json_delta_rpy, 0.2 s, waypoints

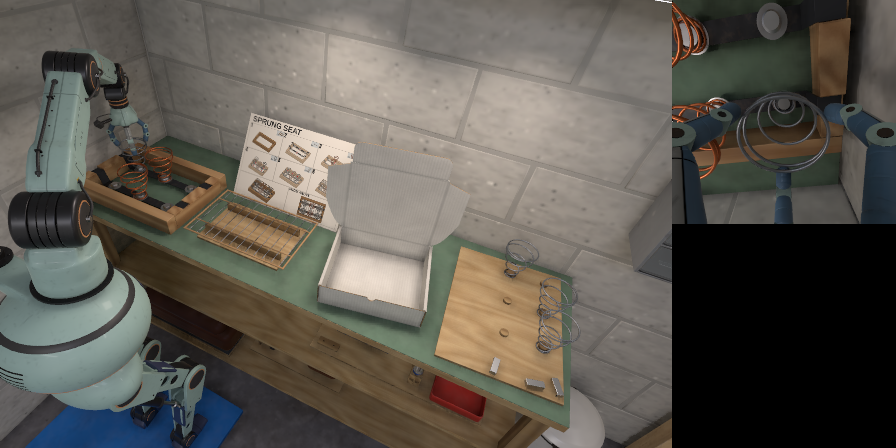R 502 391 908, 1 -1 -100, 62 78 0, 92, tips 0 -56 146, 46 26 147, -46 26 147. Base. Camera -359 -755 1715, 69 26 -67, 42 -91 7

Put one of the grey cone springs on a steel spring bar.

{"arm": {"position": {"x": 0.6, "y": -0.9, "z": 7.2}, "grip": 0.71, "thumb": {"thumb_x": 0.0, "thumb_y": -1.1, "thumb_z": 0.0}, "index": {"index_x": 2.6, "index_y": 2.1, "index_z": 0.0}, "middle": {"middle_x": -3.1, "middle_y": 2.5, "middle_z": 0.0}}, "base": {"forward": 0.0, "left": -0.2, "turn_left": 0.0}}
